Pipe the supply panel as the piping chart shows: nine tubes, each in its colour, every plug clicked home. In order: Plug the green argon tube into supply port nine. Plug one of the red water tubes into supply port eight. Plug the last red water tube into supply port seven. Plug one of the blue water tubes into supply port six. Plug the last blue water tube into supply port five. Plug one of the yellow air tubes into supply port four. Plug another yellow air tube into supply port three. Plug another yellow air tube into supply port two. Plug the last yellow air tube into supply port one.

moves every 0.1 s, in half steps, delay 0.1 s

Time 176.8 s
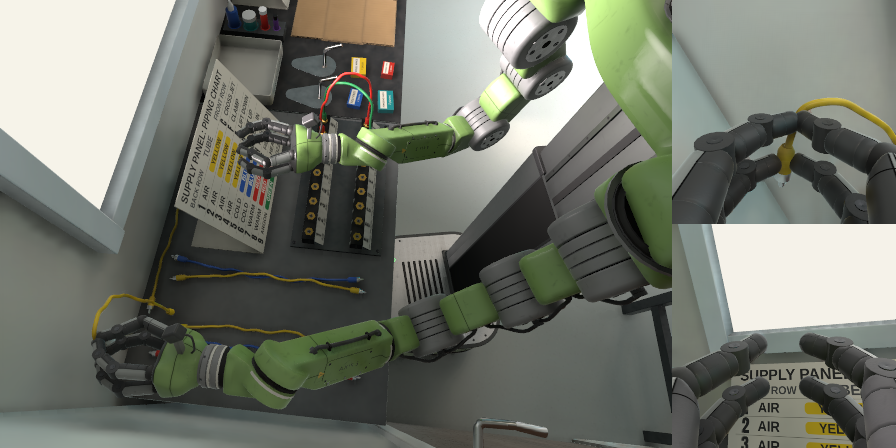C567 R458669360401491494493510599022t519481647i518519647m482519647r482481647e589694395 L417656264401502512511543590000t519513644i518503643m482491644r482512646e546688279

L503498506
hold
hold
hold
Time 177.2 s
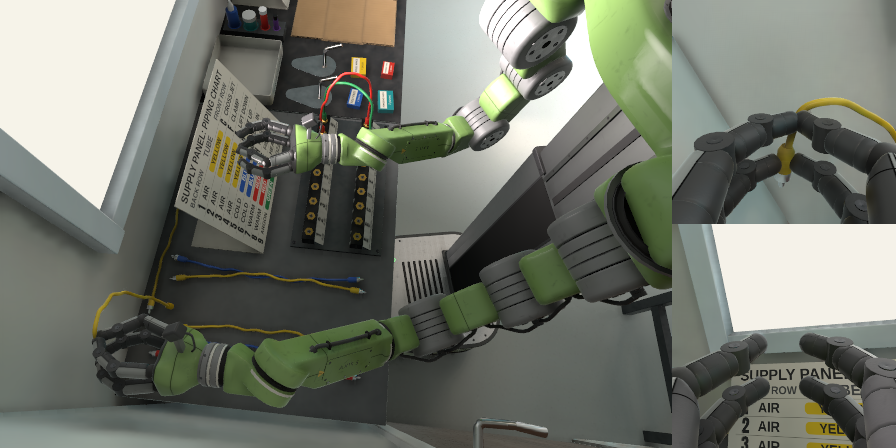C567 R458669360401491494493510599022t519481647i518519647m482519647r482481647e589694395 L417656265401502512511543590000t519513644i518503643m482491644r482512646e546688279

hold
hold
hold
hold
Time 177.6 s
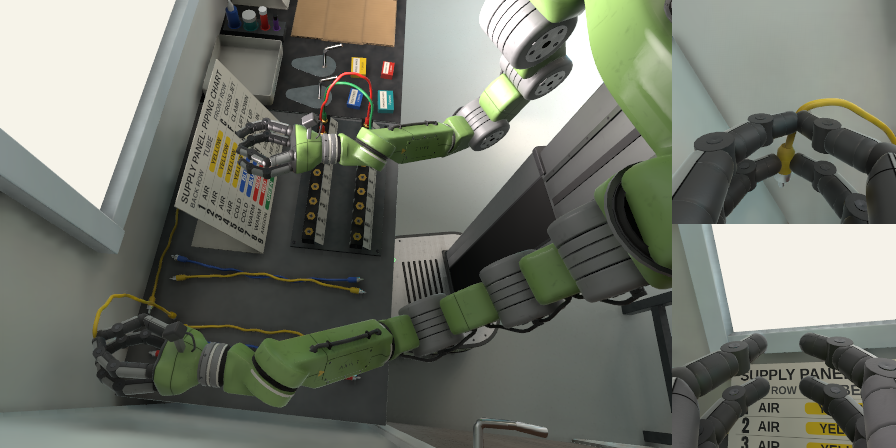C567 R458669360401491494493510599022t519481647i518519647m482519647r482481647e589694395 L417656265401502512511543590000t519513644i518503643m482491644r482512646e546688279

hold
hold
hold
hold
